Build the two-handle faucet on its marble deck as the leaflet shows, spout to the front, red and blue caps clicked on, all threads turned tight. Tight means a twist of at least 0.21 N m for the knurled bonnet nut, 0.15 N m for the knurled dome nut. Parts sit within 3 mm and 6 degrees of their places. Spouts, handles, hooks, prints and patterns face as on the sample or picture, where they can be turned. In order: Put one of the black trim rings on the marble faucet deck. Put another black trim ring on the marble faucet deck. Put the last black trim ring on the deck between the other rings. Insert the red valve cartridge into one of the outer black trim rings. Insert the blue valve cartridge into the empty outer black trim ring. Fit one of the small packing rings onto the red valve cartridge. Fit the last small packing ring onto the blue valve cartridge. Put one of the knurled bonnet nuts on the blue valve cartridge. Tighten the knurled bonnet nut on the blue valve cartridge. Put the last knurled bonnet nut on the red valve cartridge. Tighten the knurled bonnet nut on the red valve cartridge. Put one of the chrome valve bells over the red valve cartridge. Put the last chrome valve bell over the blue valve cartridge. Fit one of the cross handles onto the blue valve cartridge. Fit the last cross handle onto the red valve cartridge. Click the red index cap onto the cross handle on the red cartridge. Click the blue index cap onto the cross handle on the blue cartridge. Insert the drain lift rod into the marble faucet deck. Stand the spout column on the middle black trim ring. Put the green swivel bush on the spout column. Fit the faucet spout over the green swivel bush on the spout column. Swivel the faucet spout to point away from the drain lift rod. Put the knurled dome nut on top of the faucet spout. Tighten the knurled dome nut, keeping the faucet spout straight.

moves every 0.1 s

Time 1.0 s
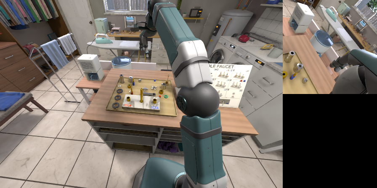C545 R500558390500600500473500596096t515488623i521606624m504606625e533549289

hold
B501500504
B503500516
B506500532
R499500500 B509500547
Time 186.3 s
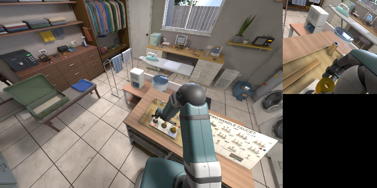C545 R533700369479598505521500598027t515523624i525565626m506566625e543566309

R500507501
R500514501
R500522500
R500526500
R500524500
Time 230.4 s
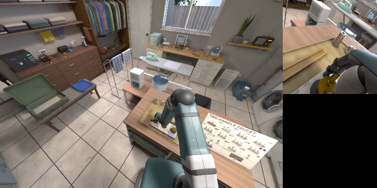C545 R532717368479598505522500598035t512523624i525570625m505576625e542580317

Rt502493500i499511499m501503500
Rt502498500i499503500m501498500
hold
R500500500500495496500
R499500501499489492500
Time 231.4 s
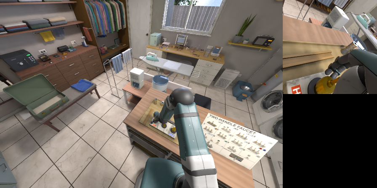C545 R533717369501600500491500600047t515516624i524578625m506577625e541579317

R498500499502485490500
R498500499502485490500
R498500499503485490500
R498500500502490493500
R499500499501496497500
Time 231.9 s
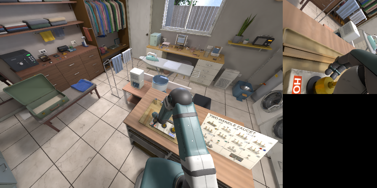C545 R532717368518598506466500594046t515516624i524578625m506577625e539579317

hold
hold
Rt500503500i500497500m500496500
R499500500t500505500i500495500m500495500
Rm500495500
Rt500504500i500495500m500495500
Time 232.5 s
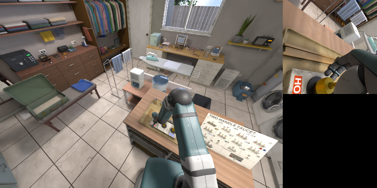C545 R532717368518598507465500594038t515520624i524574625m506573625e539579317

Rt500503500i500496500m500495500
Rt500503500i500496500m500495500
Rt500503500i500496500m500499500
R500500500499501501500t500504500i500496500
R501500500498506504500i500496500
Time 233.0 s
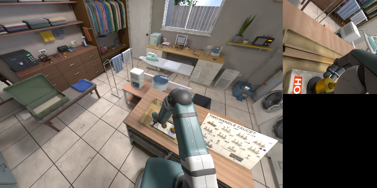C545 R532717368517598506466500594030t515524624i524567625m506570626e539579317

R502499500498511508500t500499500i500495500
R502499501498514510500t501506499i500497499m500495498
R503500501498515510500t502520495i499491497m500488496
R503500500498514510500t503528491i498489496m499486495
R503500500499514510500t503528491i498488496m499486495
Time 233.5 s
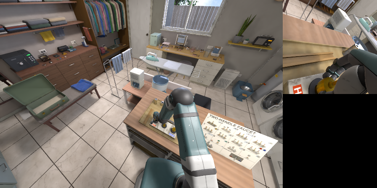C545 R532717368499600500492500600025t513527624i524565625m506569625e540579317

R503500500500514510500t505530489i497487496m499484494
R504500500500515510500t507532487i497485495m499482493
R505500499501515510500t508534486m499481492
R505500499501514510500t509534486
R504500499500509506500t510533486m499480492
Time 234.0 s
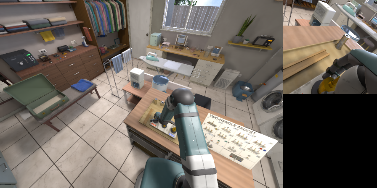C545 R532717368482598503517500599023t509528623i524563625m506570625e542580317

hold
R504500499
Rt513533486
R501500500500500500500
hold
hold
